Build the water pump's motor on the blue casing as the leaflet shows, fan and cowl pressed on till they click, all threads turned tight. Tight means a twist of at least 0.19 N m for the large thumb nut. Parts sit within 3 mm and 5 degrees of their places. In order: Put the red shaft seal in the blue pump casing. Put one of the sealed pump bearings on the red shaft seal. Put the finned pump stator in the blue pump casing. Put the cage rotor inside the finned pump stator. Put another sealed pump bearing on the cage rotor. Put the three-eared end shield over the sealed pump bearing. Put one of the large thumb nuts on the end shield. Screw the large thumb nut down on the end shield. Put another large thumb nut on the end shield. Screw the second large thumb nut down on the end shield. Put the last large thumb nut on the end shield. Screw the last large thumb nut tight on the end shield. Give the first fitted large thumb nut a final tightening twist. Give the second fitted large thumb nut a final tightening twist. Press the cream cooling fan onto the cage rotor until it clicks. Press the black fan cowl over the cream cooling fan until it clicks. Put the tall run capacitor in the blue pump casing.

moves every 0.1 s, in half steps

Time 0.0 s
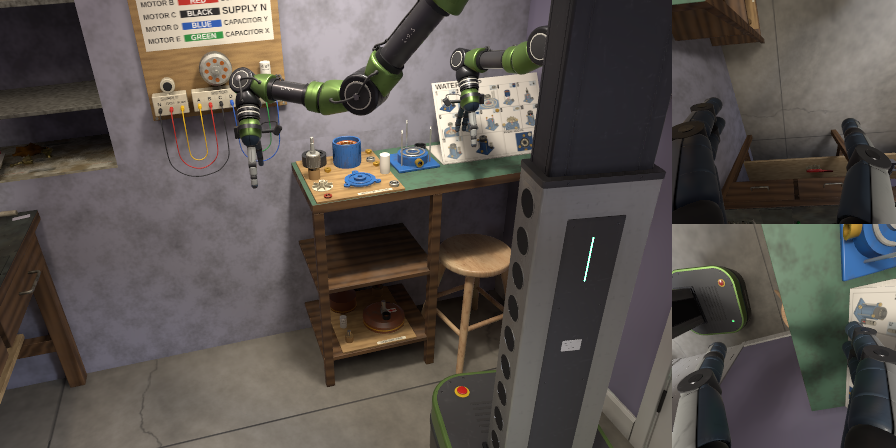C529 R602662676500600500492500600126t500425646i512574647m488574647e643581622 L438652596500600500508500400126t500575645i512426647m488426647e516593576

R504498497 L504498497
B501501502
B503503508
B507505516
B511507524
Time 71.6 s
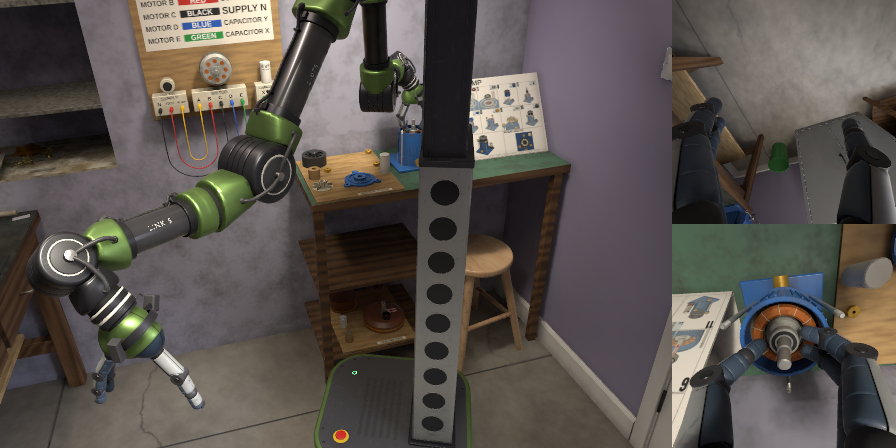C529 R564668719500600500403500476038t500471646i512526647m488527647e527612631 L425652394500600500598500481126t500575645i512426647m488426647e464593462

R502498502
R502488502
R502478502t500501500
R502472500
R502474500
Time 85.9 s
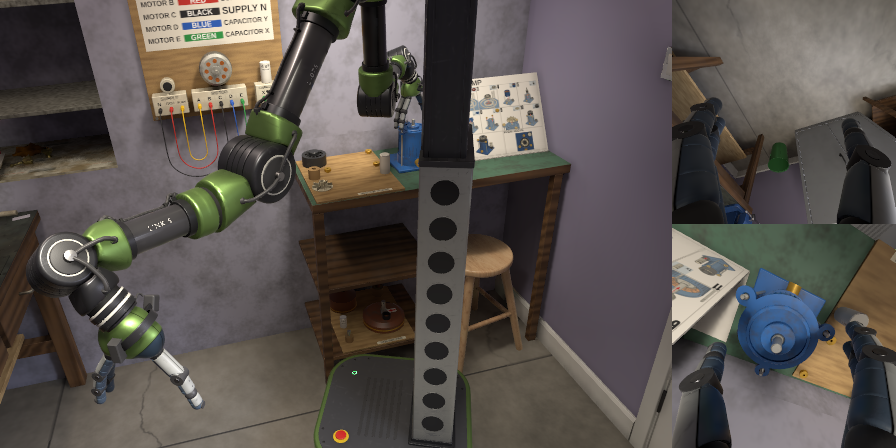C529 R562660718504600498428501430126t500425646i512574647m488574646e525613624 L425652394500600500598500481126t500575645i512426647m488426647e464593462

hold
hold
R498480500t500504500i500496500m500495501
R491462497500504500500t500512500i500488500m500487501
R475458494500510500500m500488500
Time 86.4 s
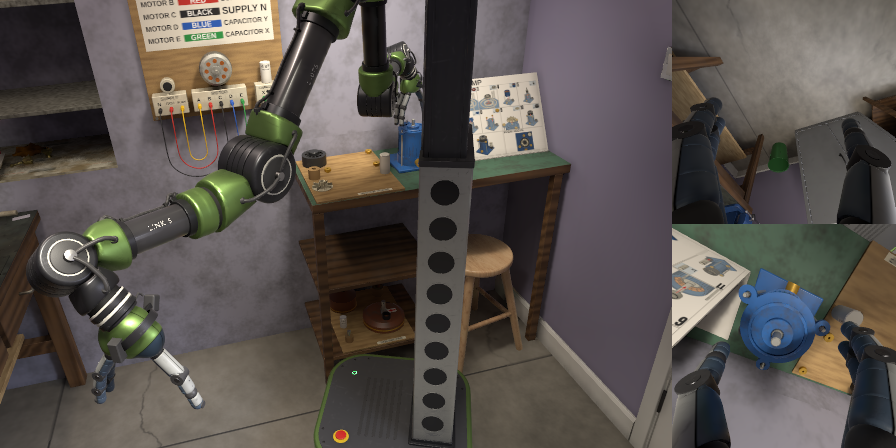C529 R561656718504600498427502431117t500432646i512566647m488566647e525613624 L425652394500600500598500481126t500575645i512426647m488426647e464593462

R458468491500516502500t500510499i500490499m500489499
R443486490500520502500t500510499i500490499m500490499
R437498489500524502500t500511500i500489500m500489500
R435508489500524500500t500512500i500488500m500488500
R435514489500524500500t500512500i500488500m500488500
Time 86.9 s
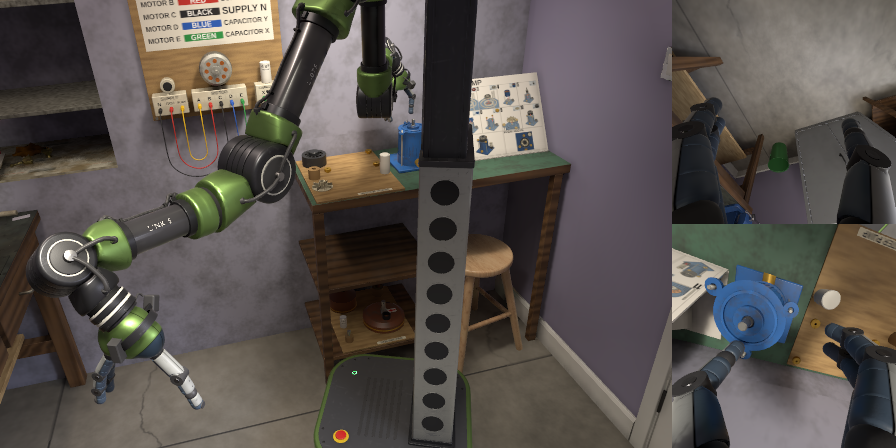C529 R549654715503600498418502443085t500448646i512550647m488550647e524613622 L425652394500600500598500481126t500575645i512426647m488426647e464593462

R435518487500524500500t500512500i500488500m500488500
R437522487500524502500t500512500i500488500m500488500
R437524487500524502500t500512500i500488500m500488500
R437524489500524502500t500512500i500488500m500488500
R437526489500524502500t500512500i500488500m500488500
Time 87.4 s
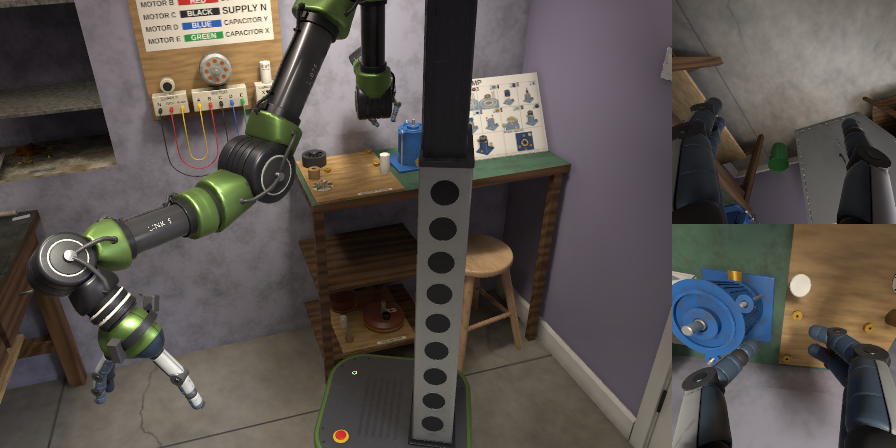C529 R536659713503600498409502458050t500466646i512533647m488533647e523613621 L425652394500600500598500481126t500575645i512426647m488426647e464593462

R439526488500524502500t500505500i500496500m500497500
R439528488500522502500t500505499i500496499m500496499
R439528488500522502500t500503500i500497500m500497500
R437530489500522502500t500504499i500497499
R439530488500522502500t500509498i500493499m500493499
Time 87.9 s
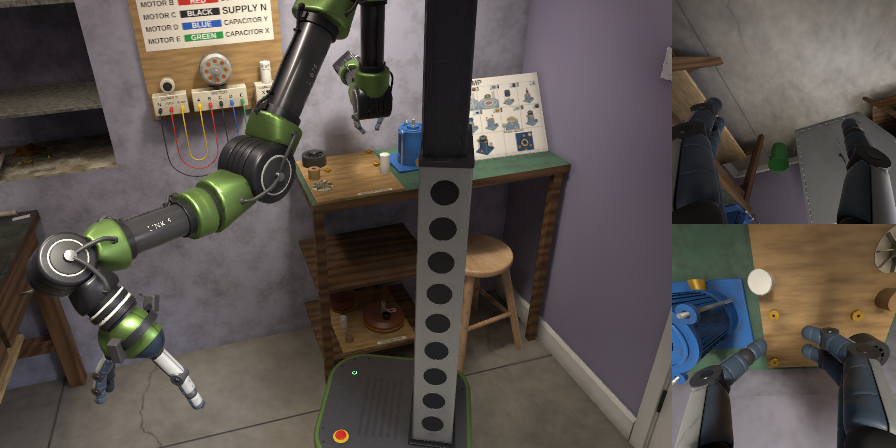C529 R522665710502600499404501473037t500473645i512527646m488526646e522613622 L425652394500600500598500481126t500575645i512426647m488426647e464593462

R439530488500522500500t500501500i500499500m500499500
R439532488500524500500t500506499i500495500m500495499
R439532488500524502500t500498502i500500501m500500501
R441532488500522502500t500504500i500497500m500497500
R441532488500522502500t500497501i500501501m500501501
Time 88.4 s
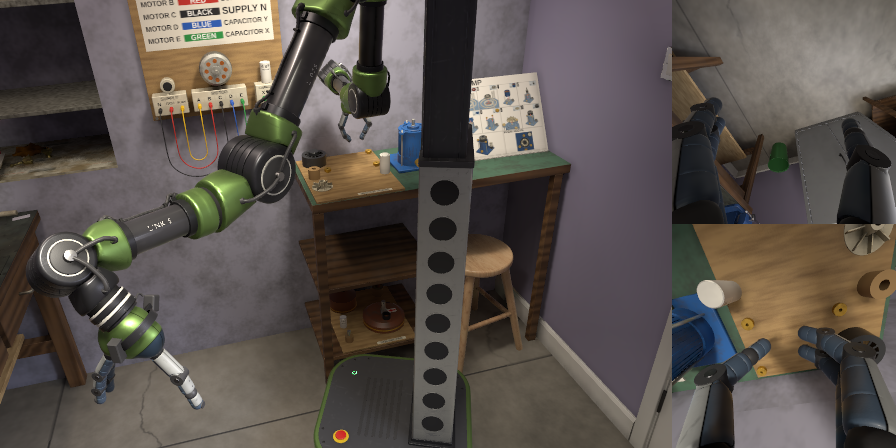C529 R510671708501600499401501489028t500477645i512523646m488523646e520613625 L425652394500600500598500481126t500575645i512426647m488426647e464593462

R441534488500522502500t500498500
R441534490500522502500i500501500
R441534490500522502500m500501500
R441536490500522502500
R441536488500522502500
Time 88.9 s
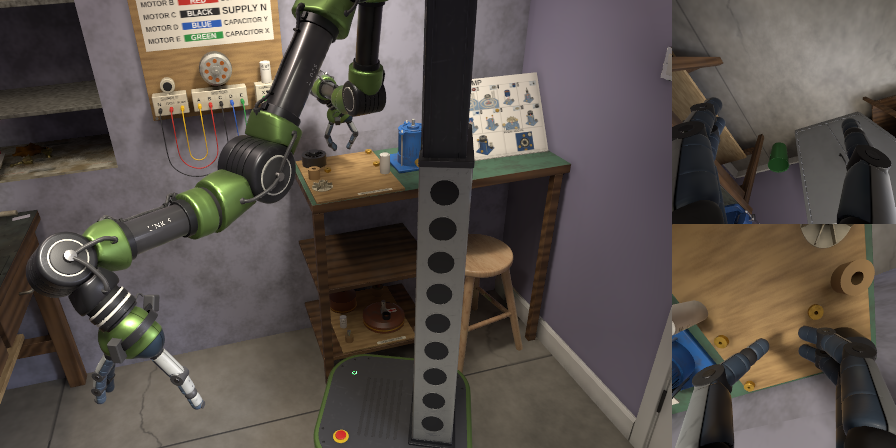C529 R497678705500600500400501504032t500475645i512524646m488524647e517612629 L425652394500600500598500481126t500575645i512426647m488426647e464593462

R443538488500520502500
R445538489500520502500
R452538490500518502500
R458538491498516502500
R473526495
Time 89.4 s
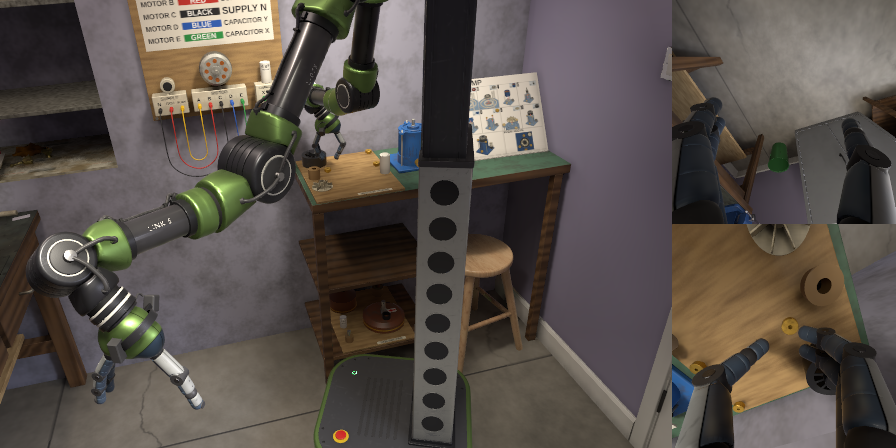C529 R486686703500600500402500517032t500475645i512524646m488524647e512611634 L425652394500600500598500481126t500575645i512426647m488426647e464593462

R487514498500506500500
R498504500500502500500
hold
R502500500
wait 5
R500518500
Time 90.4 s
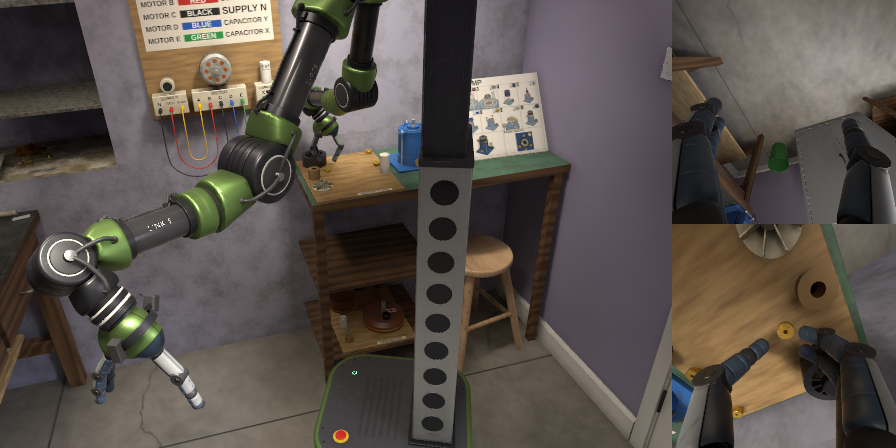C529 R485687703500600500402500519032t500475645i512524646m488524647e511611635 L425652394500600500598500481126t500575645i512426647m488426647e464593462

R498534502
R498546502
R500546502
R502540502
R502530502
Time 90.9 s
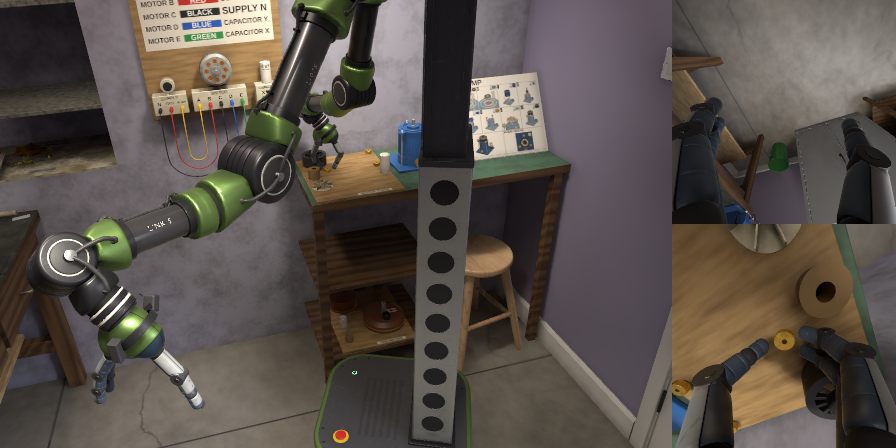C529 R485695703500600499402500519032t500475645i512524646m488524647e510610637 L425652394500600500598500481126t500575645i512426647m488426647e464593462

hold
R502508500
hold
hold
hold
Rt500508500i500492500m500491500
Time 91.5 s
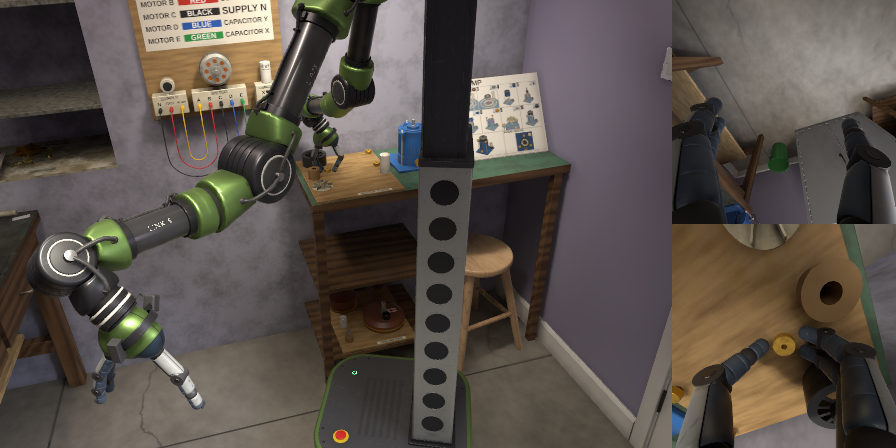C529 R485697703500600500402500519032t500475645i512524646m488524647e509610638 L425652394500600500598500481126t500575645i512426647m488426647e464593462

Rt500512500i500488500m500488500
Rt500506500i500495500m500495500
Rt500504499i500497499m500496499
Rt500506497i500497498m500495497
Ri500496498m500494497
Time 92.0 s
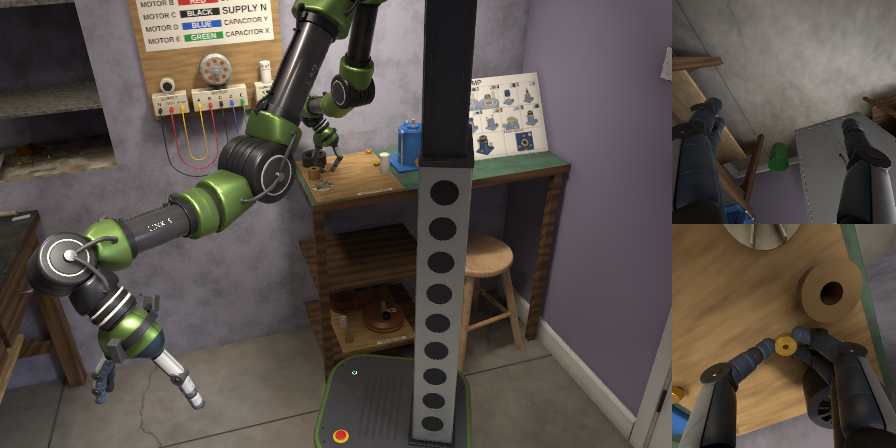C529 R485697703500600500402500519017t500483645i512516646m488517647e509610638 L425652394500600500598500481126t500575645i512426647m488426647e464593462

Rt500507498i500494499m500493498
hold
Ri500495499
Rt500507498m500493498
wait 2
R511478502
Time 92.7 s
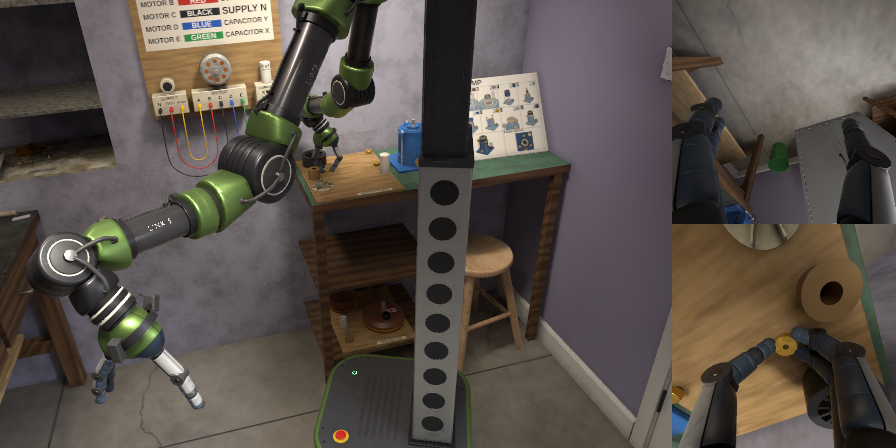C529 R485697703500600500402500519016t500483645i512516646m488517647e509610638 L425652394500600500598500481126t500575645i512426647m488426647e464593462

R523454504500498500500
R552434507500494500500
R579426510500490500500
R600428513500488500500
R612430515500488500500
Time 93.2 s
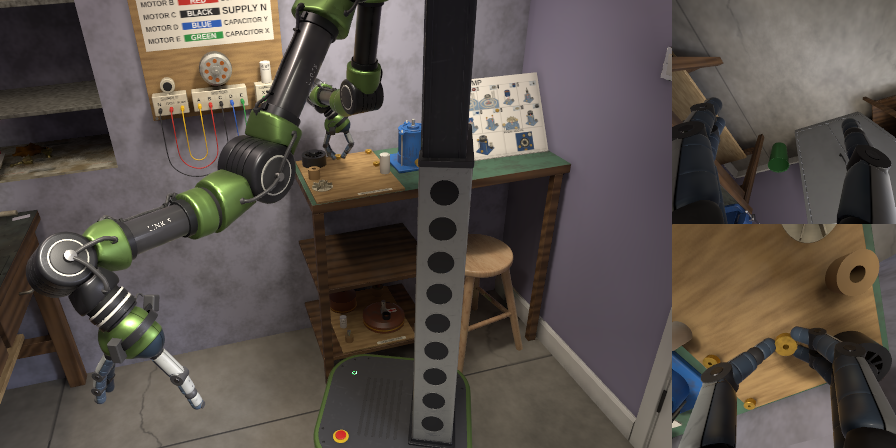C529 R498684705499600500401500513016t500483645i512516646m488517647e515612631 L425652394500600500598500481126t500575645i512426647m488426647e464593462

R617434516500488500500
R619438516500486500500
R621440515502486498500
R623442517502486498500
R623442517502486498500
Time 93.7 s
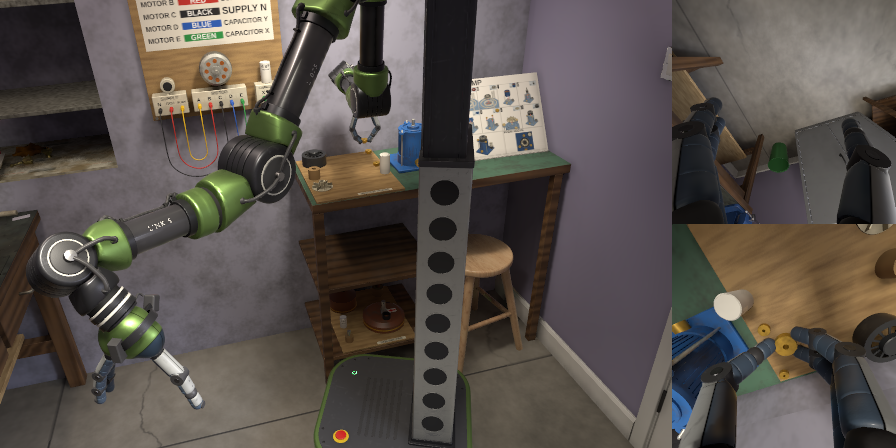C529 R522672708499600500400499504016t500483645i512516646m488517647e521613625 L425652394500600500598500481126t500575645i512426647m488426647e464593462

R625444516500486498500
R625448516500486498500
R625450516500486498500
R625450518500486498500
R625452518500486498500
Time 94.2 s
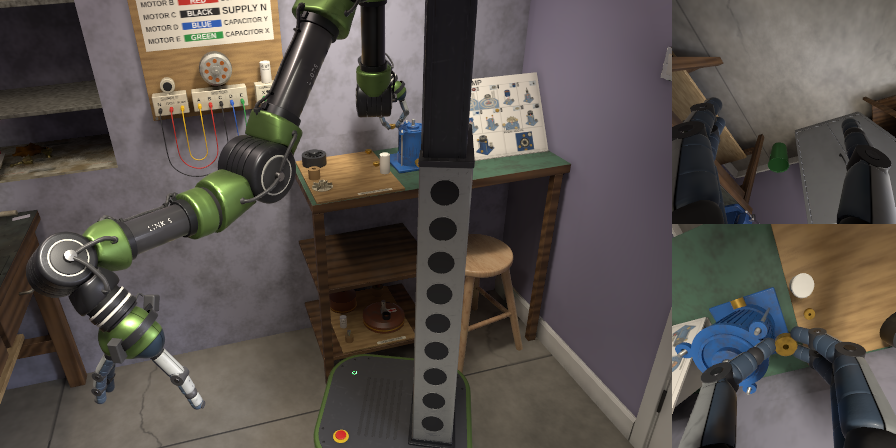C529 R547661711499600500400499494016t500483645i512516646m488517647e523613625 L425652394500600500598500481126t500575645i512426647m488426647e464593462

R627454518502486500500
R629458518502486500500
R627464516502486498500
R621472515500486498500
R600486513500488498500
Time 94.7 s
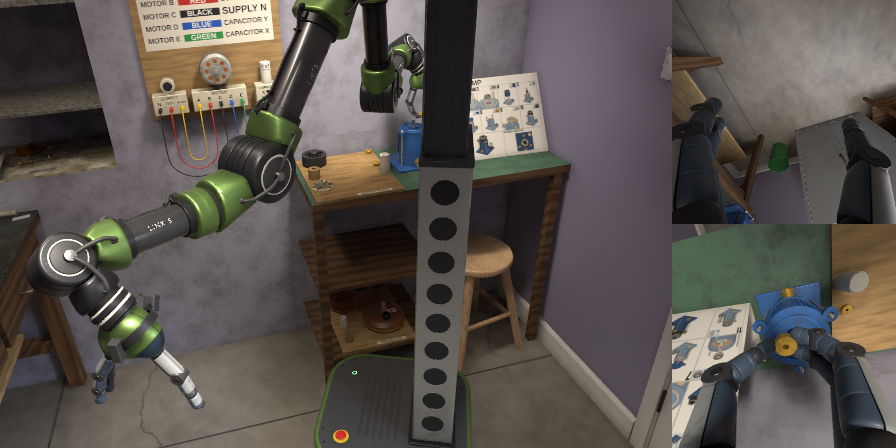C529 R572653714499600500401499484016t500483645i512516646m488517647e528612631 L425652394500600500598500481126t500575645i512426647m488426647e464593462

R577500511
R546506506500494498500
hold
hold
R502500502502500500500
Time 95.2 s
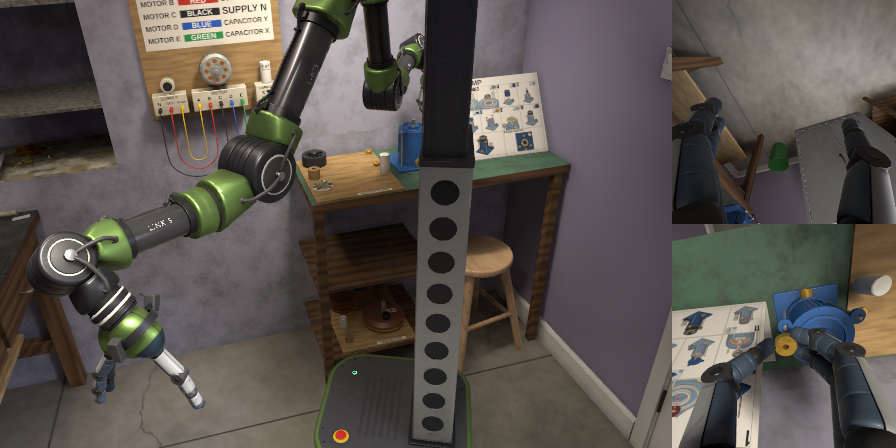C529 R579654715500600500402500481016t500483645i512516646m488517647e530611633 L425652394500600500598500481126t500575645i512426647m488426647e464593462

hold
hold
R502520502
R504540501
R502548500
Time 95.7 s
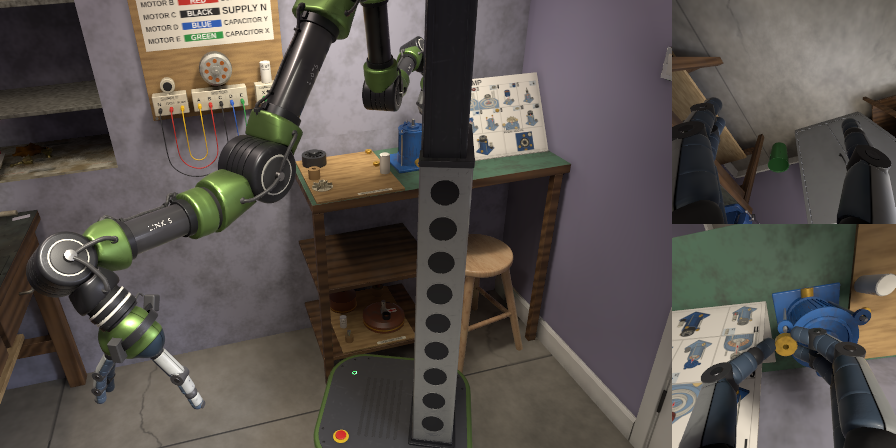C529 R579657715500600500402500481016t500483645i512516646m488517647e530611633 L425652394500600500598500481126t500575645i512426647m488426647e464593462

R502542500
R502534500
R502526500
R502518500
hold
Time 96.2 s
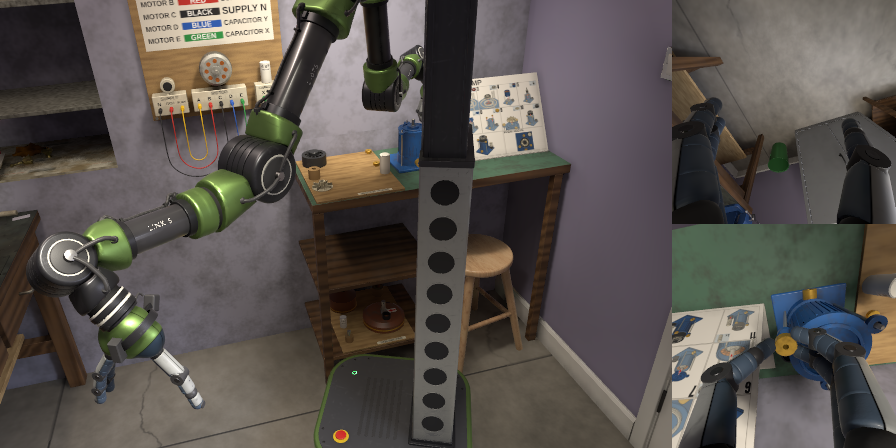C529 R579663715500600500402500481016t500483645i512516646m488517647e530612632 L425652394500600500598500481126t500575645i512426647m488426647e464593462

hold
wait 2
Rt500504499i500497499m500496499
Rt500501500i500500501m500500501
Rt500499500i500502500m500502500
Rt500497500i500503500m500503500
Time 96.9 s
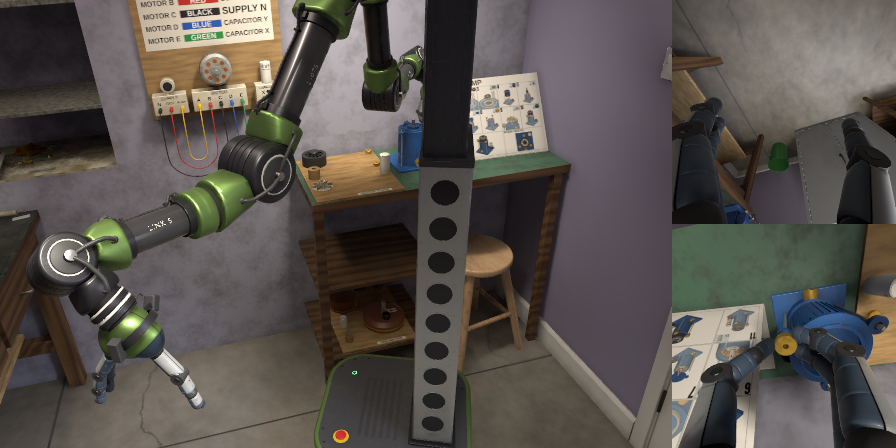C529 R579664715500600500402500481019t500482646i512517647m488518647e530612632 L425652394500600500598500481126t500575645i512426647m488426647e464593462

Rt500496499i500504499m500504499
Rt500495500i500505500m500504500
Rm500503500
Rm500502500
R507502507
R517502517
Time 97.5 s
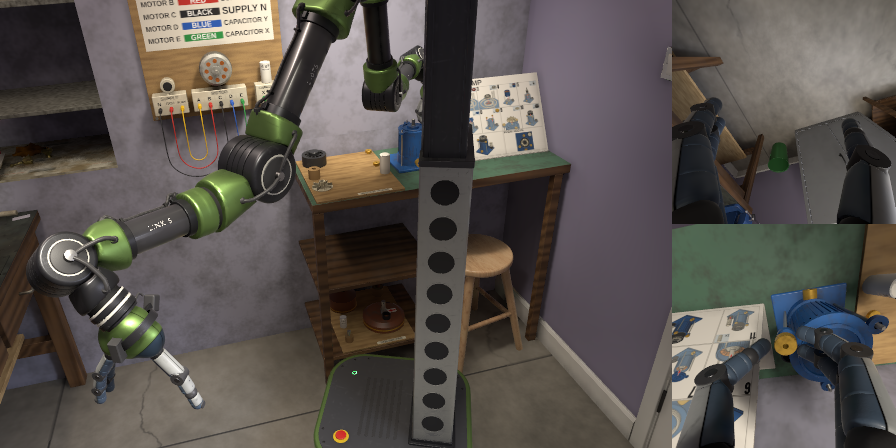C529 R579664716500600500402500481029t500477645i512522647m488522647e530612633 L425652394500600500598500481126t500575645i512426647m488426647e464593462

R519502529
R513500538
R493500530
R467500508i500493499
R459502485i500491498
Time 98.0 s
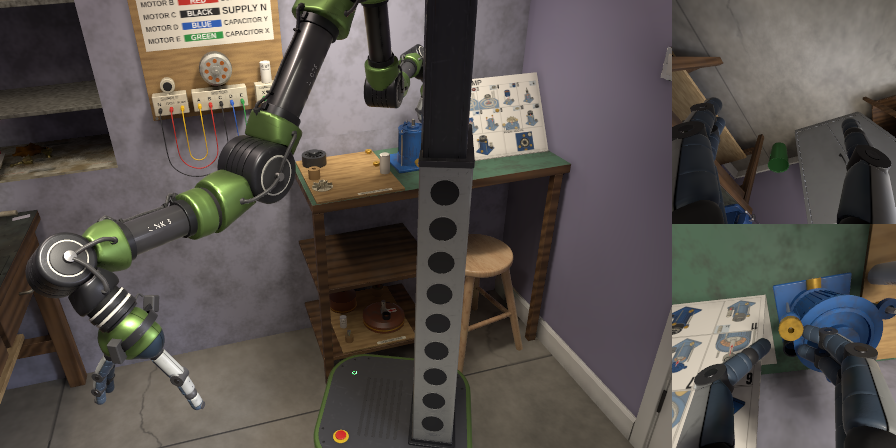C529 R579664720500600500402500481030t500476646i512525647m488523647e531611637 L425652394500600500598500481126t500575645i512426647m488426647e464593462

R470502471i500495499
R488500468i500499500
R498500466i500501500
R500502464
R499502460t500506499m500502500
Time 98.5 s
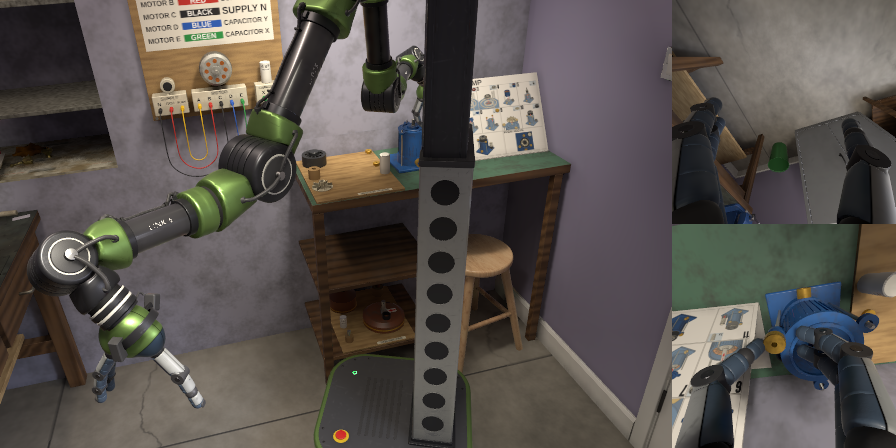C529 R576663715500600501402500481034t500470647i512522647m488522647e529612630 L425652394500600500598500481126t500575645i512426647m488426647e464593462

R512502467t500508498i500501500m500501500
R539502479t500509498
R551500501t500508498
R542500521t500502500
R521502537t500498501
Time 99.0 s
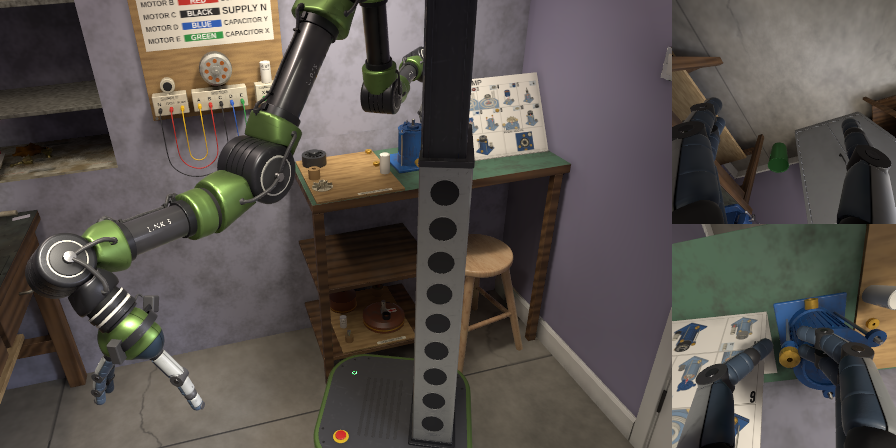C529 R581664711500600500402500481027t500479645i512522647m488525647e529612630 L425652393500600500598500481126t500575645i512426647m488426647e464593462

R506502546t500497501m500498500
R499502551m500493499
R495502552m500491498
R482500538m500491498
R463500511i500492499m500497500
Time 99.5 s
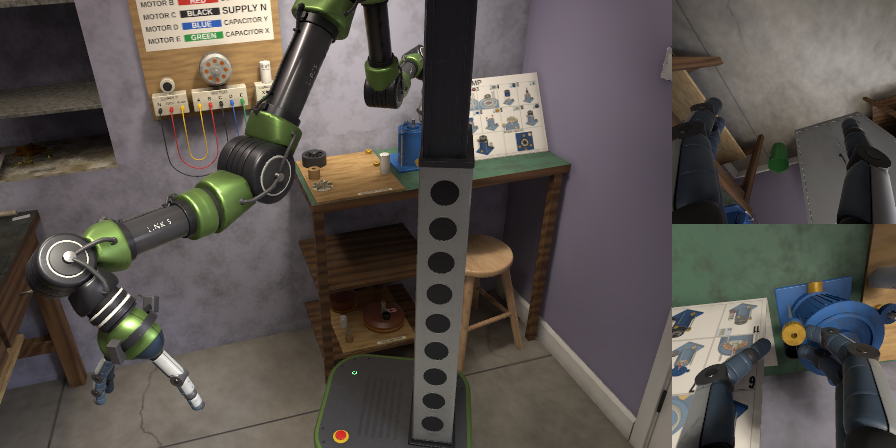C529 R581664720500600500402500481031t500477646i512529648m488521646e532611637 L425652393500600500598500481126t500575645i512426647m488426647e464593462

R457500485i500491498m500501500
R470500471i500495499
R488498468i500499500m500502500
R498500466i500501500
R502502463m500504501
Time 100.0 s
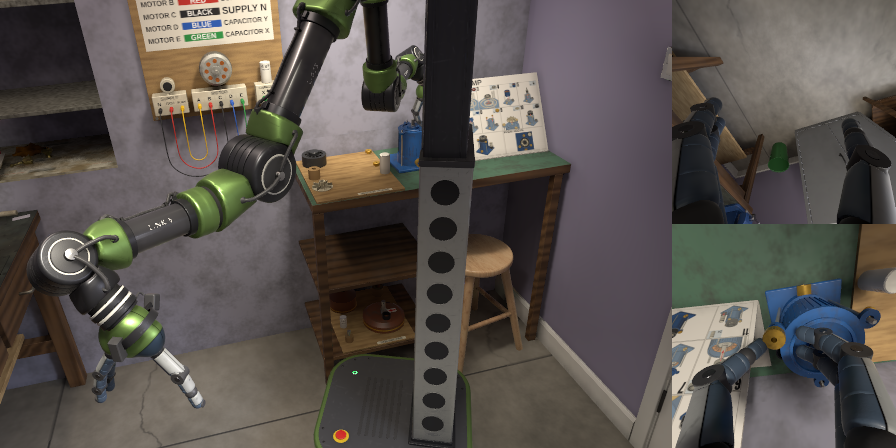C529 R576663716500600501402500481033t500472647i512521646m488521646e529612632 L425652394500600500598500481126t500575645i512426647m488426647e464593462

R499504460t500506499i500501500
R512502467t500508498m500501500
R539502479t500509498
R551500501t500508498
R540502521t500501499
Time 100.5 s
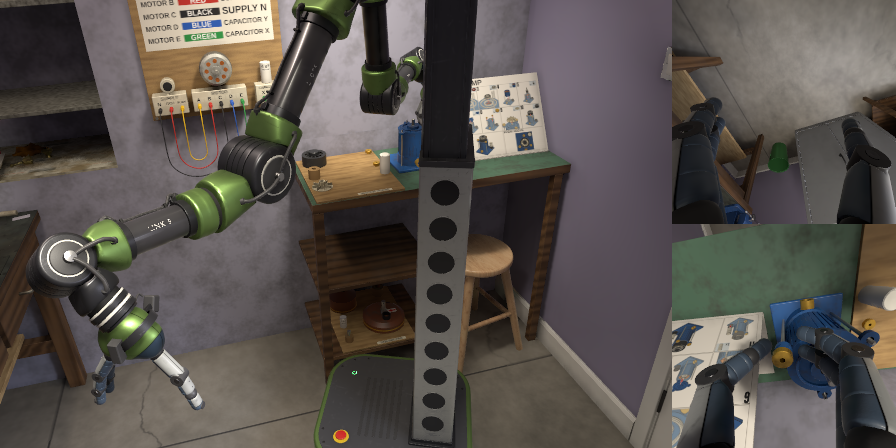C529 R580664710500600500402500481027t500479645i512522646m488523646e529612629 L425652393500600500598500481126t500575645i512426647m488426647e464593462

R521502537t500498500
R506502546t500497501m500498500
R499500551m500494499
R495502552m500491499
R483500540m500491499
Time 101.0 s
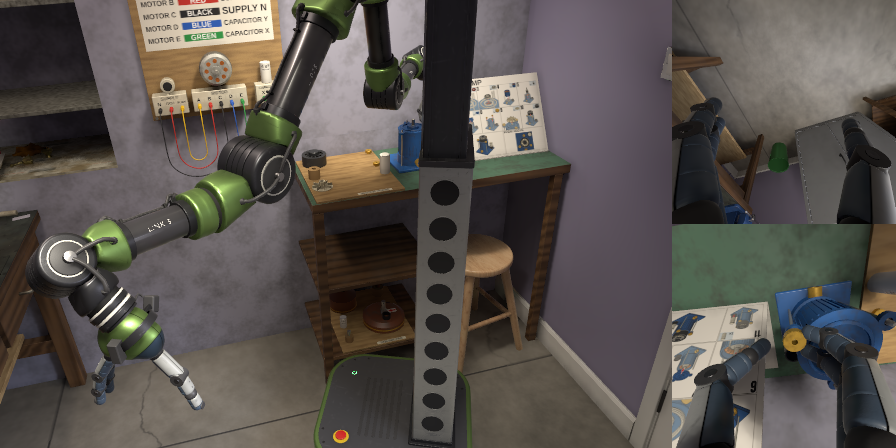C529 R581664718500600500402500481033t500476645i512529648m488524647e531611636 L425652393500600500598500481126t500575645i512426647m488426647e464593462

R463500511i500492499m500497500
R459500485i500491498m500501500
R470500471i500495499
R488500468i500499500
R498500466i500501501
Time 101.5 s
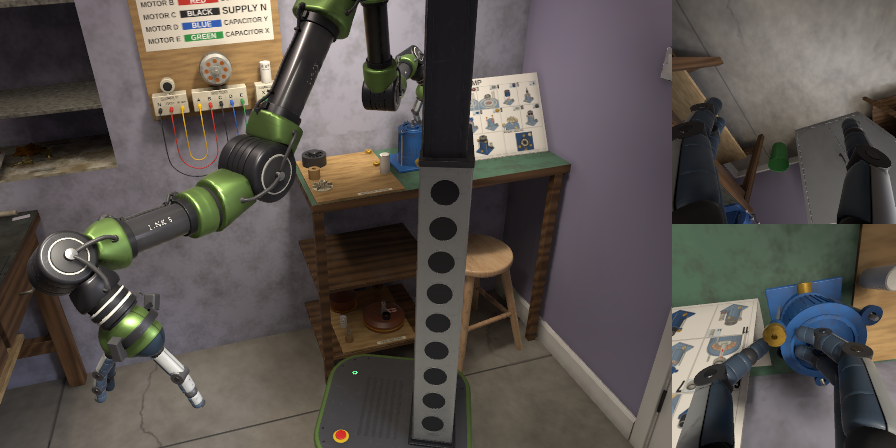C529 R576663717500600501402500481029t500474646i512521646m488520646e529612633 L425652394500600500598500481126t500575645i512426647m488426647e464593462

R501502461m500504501
R499502460t500506499i500501500
R512502467t500508498m500501500
R539502481t500509498
R551502501m500499500
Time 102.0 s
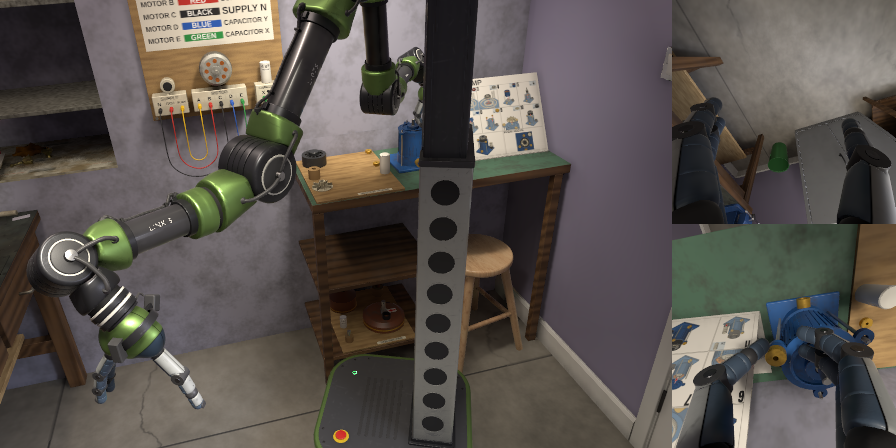C529 R578664711500600501402500481029t500477645i512522647m488523647e528613628 L425652394500600500598500481126t500575645i512426647m488426647e464593462

R540502521t500501500
R521502537t500498500
R506500546
R499500551m500494499
R495502552m500491498
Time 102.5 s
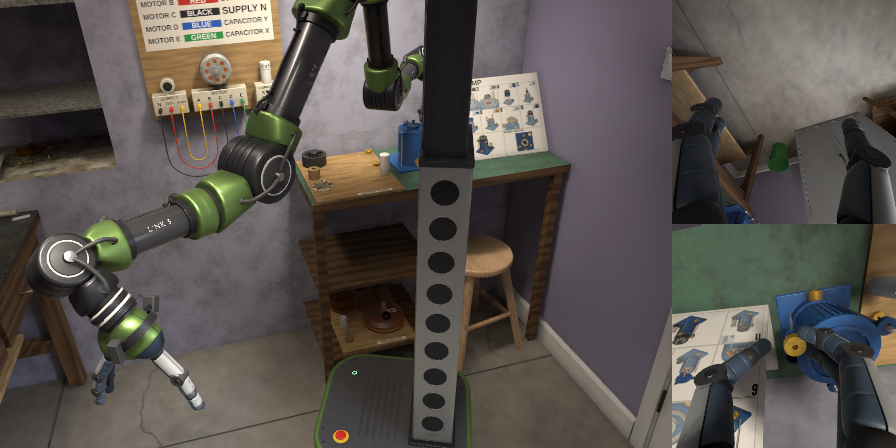C529 R582664716500600500402499481032t500477645i512525647m488528648e531611634 L425652393500600500598500481126t500575645i512426647m488426647e464593462

R483500540m500492498
R463500511t500500501i500492499m500497500
R457500485i500491498m500501500
R470502471i500495499
R488500468i500499500
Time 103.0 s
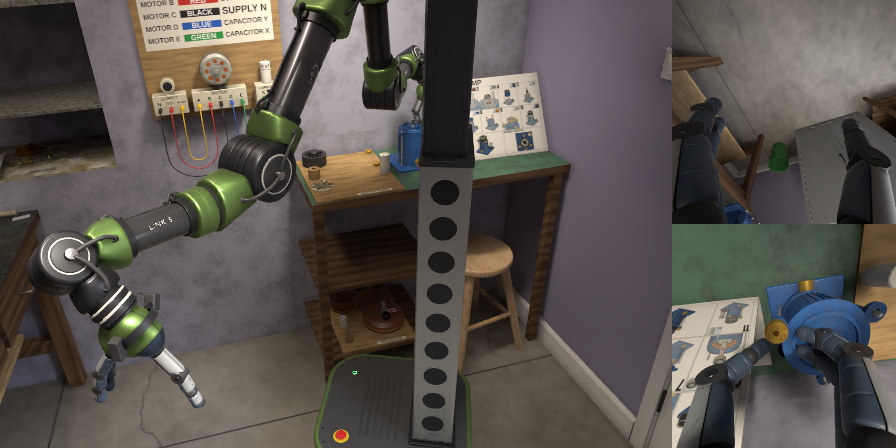C529 R576664718500600500402500481027t500476646i512521646m488519646e530611634 L425652394500600500598500481126t500575645i512426647m488426647e464593462

R500500465i500501501
R500502467t500502499i500502500m500504501
Rt500505498i500501500
Rt500507498m500501501
Rt500509498
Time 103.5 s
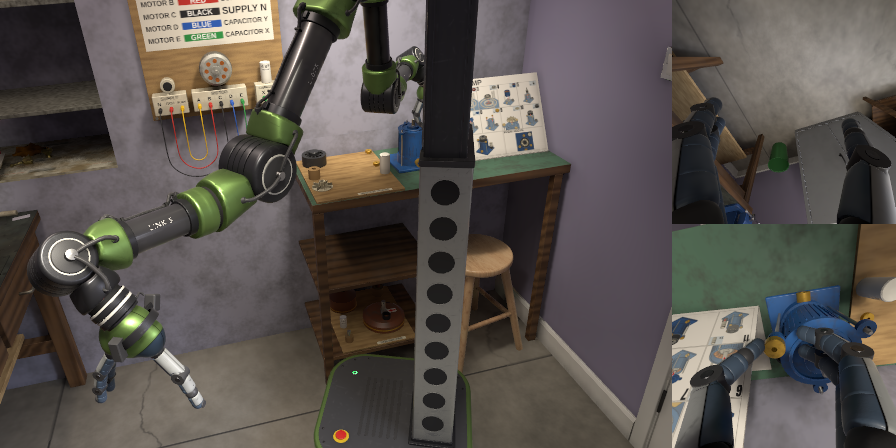C529 R576664714500600501402500481035t500470646i512522647m488523647e528612630 L425652394500600500598500481126t500575645i512426647m488426647e464593462

Rt500510498m500499500
R498502498t500511497
Rt500512497
R496502489t500513497
R498500480t500513497
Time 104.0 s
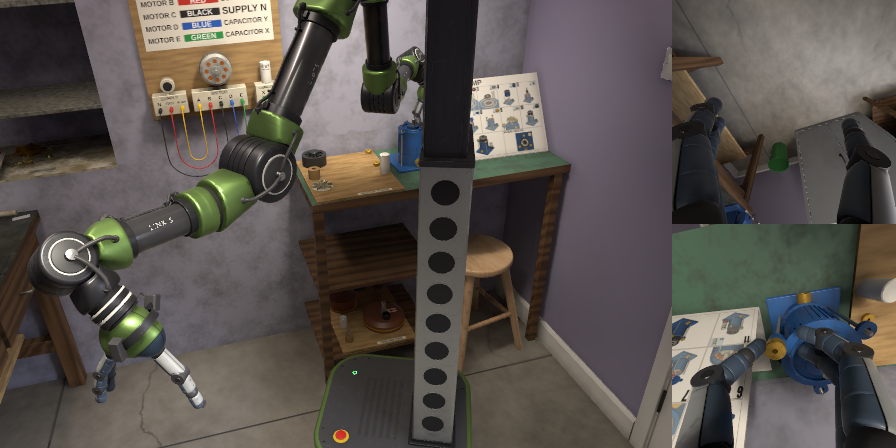C529 R576664713500600500402500481033t500472646i512522647m488523647e528612629 L425652394500600500598500481126t500575645i512426647m488426647e464593462

R521500480t500514497
R545500490t500513497
R546500510
R533502527t500498501
R513502540t500492502
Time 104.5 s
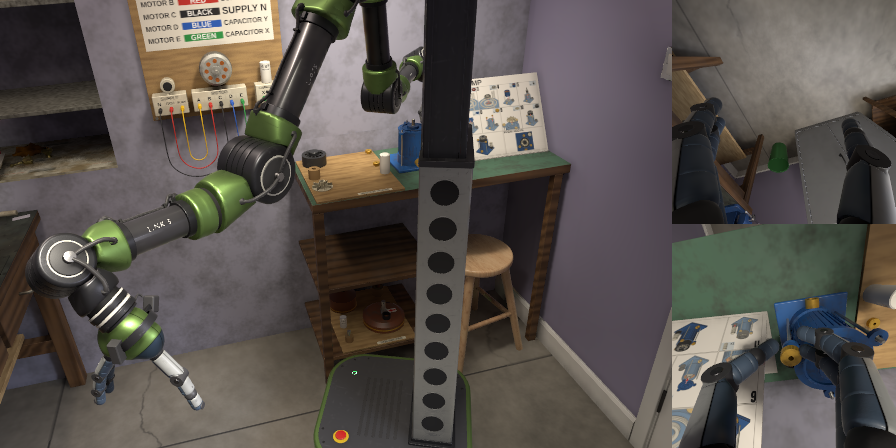C529 R582664712500600500402500481021t500486643i512522647m488526647e530612630 L425652393500600500598500481126t500575645i512426647m488426647e464593462

R502500548t500491502
R497500553m500493498
R492500548m500491498
R477500529i500495499
R457500499i500492498m500499500
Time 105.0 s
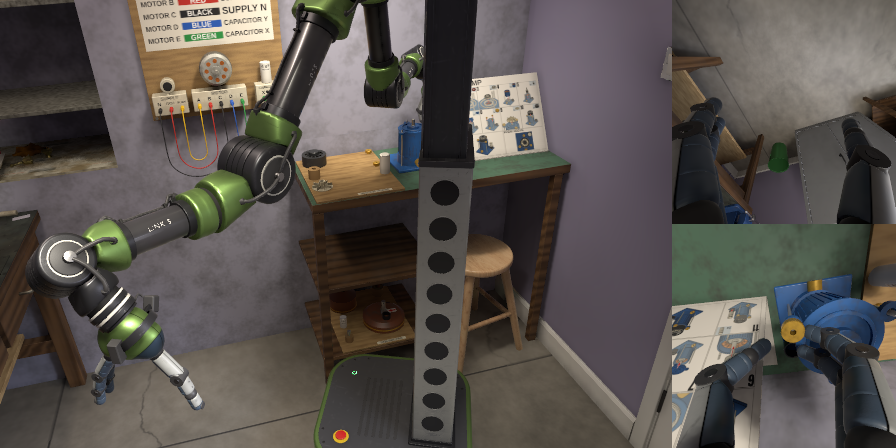C529 R580664720500600500402500481030t500477645i512528648m488521646e531610637 L425652394500600500598500481126t500575645i512426647m488426647e464593462

R462502478i500492498m500501500
R478500467i500497499
R494500467i500500501
R500502464i500501501m500504501
R499502462m500504501
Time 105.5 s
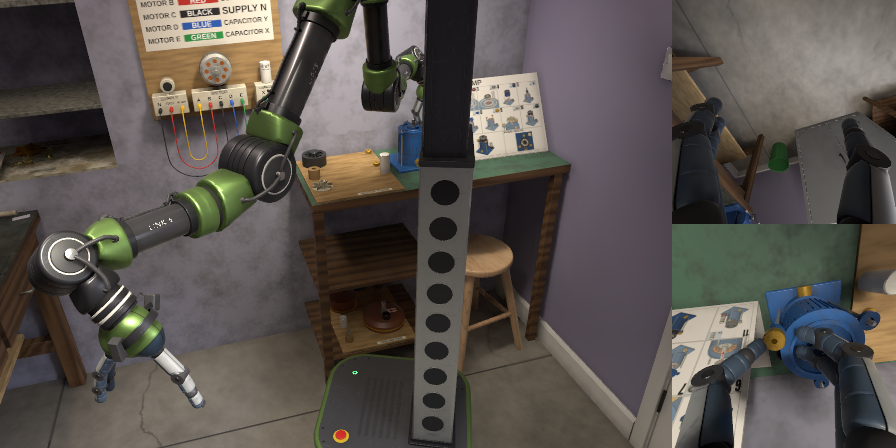C529 R576664716500600501402500481033t500471646i512522647m488521646e529612631 L425652394500600500598500481126t500575645i512426647m488426647e464593462

R501502461t500507499m500502501
R523502471t500508499
R549502487t500509499
R550500509t500506499m500499500
R534500529t500500499
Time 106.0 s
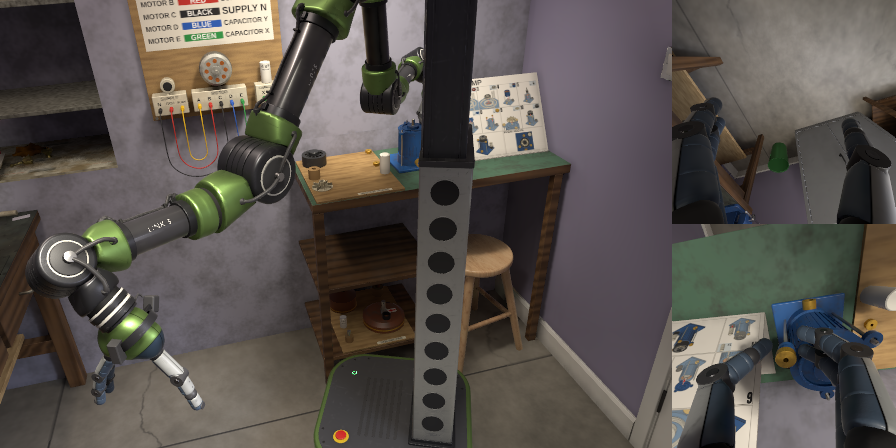C529 R581664711500600500402500481027t500479645i512522647m488523647e529612629 L424652393500600500598500481126t500575645i512426647m488426647e464593462

R512502543t500498500
R501500551m500496499
R497500551m500492499
R492500548m500491498
R476500527t500499500
